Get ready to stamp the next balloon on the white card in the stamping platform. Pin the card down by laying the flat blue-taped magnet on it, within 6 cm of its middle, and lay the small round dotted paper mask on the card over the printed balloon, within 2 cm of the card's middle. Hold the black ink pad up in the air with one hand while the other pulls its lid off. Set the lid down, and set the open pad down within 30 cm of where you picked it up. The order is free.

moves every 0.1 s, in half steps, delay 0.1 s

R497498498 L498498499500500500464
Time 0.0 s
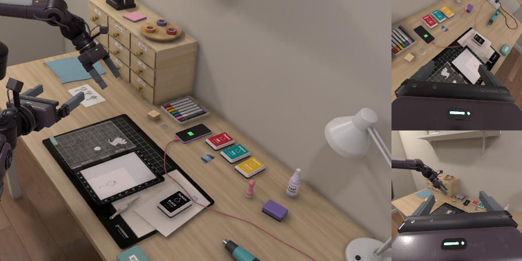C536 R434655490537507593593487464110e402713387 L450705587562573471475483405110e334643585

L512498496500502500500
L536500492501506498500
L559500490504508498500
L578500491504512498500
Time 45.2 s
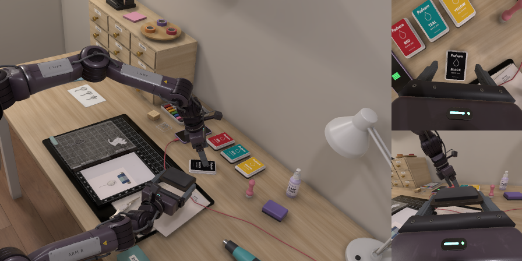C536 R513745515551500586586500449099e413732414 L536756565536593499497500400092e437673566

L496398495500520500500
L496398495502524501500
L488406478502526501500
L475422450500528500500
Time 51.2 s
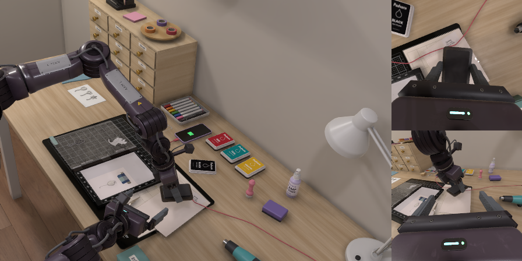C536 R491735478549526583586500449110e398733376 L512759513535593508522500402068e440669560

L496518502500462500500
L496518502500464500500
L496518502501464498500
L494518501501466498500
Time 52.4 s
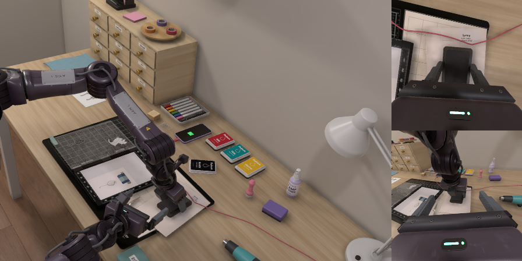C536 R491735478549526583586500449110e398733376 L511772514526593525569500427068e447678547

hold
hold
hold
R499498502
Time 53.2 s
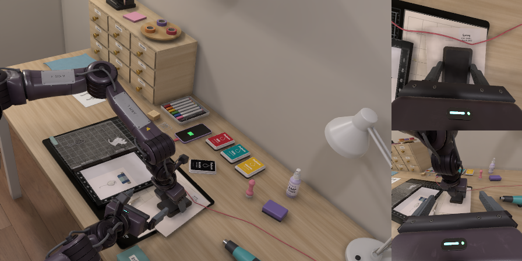C536 R491735479549526583586500449110e398733376 L511772514526593524569500427068e447678547

hold
hold
hold
hold
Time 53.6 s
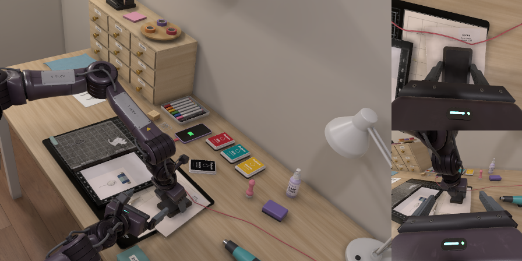C536 R491735479549526583586500449110e398733376 L511772514526594524569500427068e447678547

hold
hold
L497498501
hold
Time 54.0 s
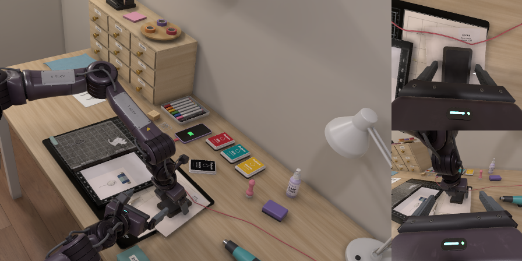C536 R491735479549526583586500449110e398733376 L511772514526594524569500427092e447678547

hold
L497484501
L497458501
L492434497502500497500e497462501
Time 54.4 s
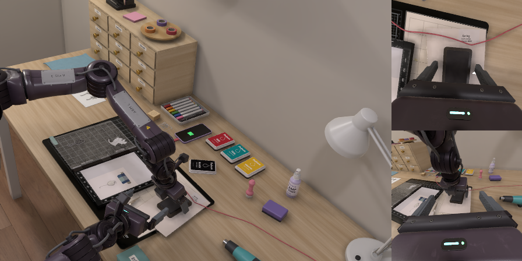C536 R491735479549526583586500449110e398733376 L511770514526593524569500427092e447678547

L483416496503500495500e494436498
L476414496506500494500e490426493
L471426498507500493500e488428490
L471444498506498494500e489448491
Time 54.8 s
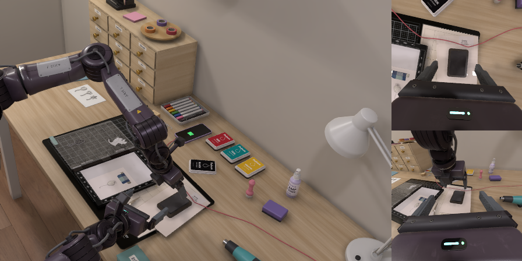C536 R491735479549526583586500449110e398734376 L507751513531591528568499427092e444661548

L478456498505498496500e491464492
L484472499e494474491
L493488500e500492493
Le503502495
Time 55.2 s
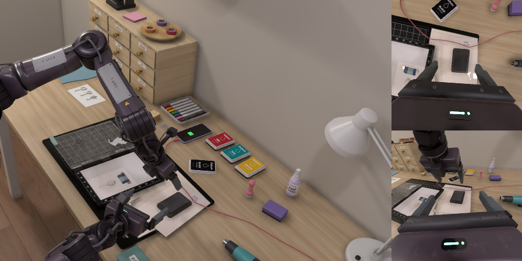C536 R491735479549526583586500449110e398734376 L503744513532590530569500428092e442655548

hold
hold
hold
hold
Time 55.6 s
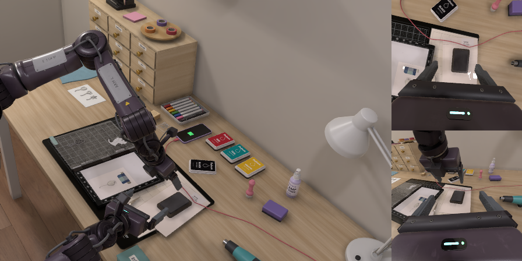C536 R491735479549526583586500449110e398733376 L504744513532590530569500428092e442655548

hold
hold
hold
hold
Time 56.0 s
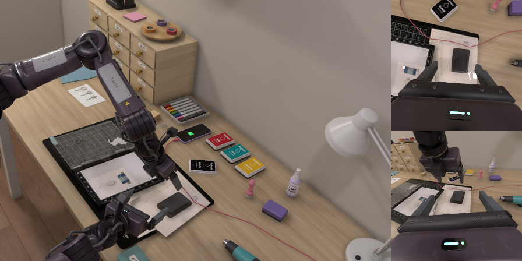C536 R491735479549526583586500449110e398733376 L504744513532590530569500428092e442655548

hold
hold
hold
hold
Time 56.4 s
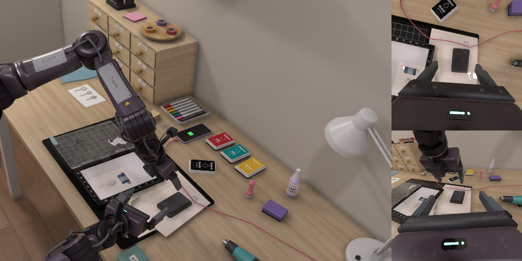C536 R491735479549526583586500449110e398733376 L504744513532590530569500428092e442655548

hold
hold
hold
hold
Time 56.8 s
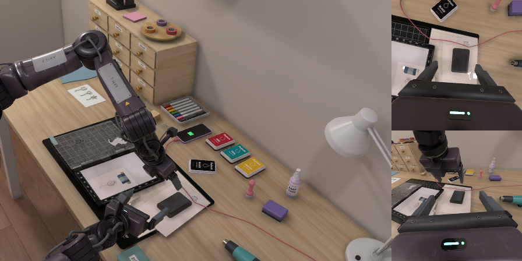C536 R491735479549526583586500449110e398733376 L504744513532590530569500428092e442655548

hold
hold
hold
hold
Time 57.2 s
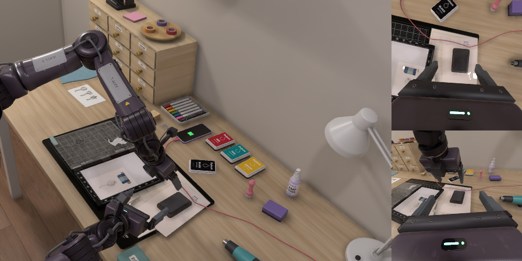C536 R491735479549526583586500449110e398733376 L504744513532590530569500428092e442655548

done
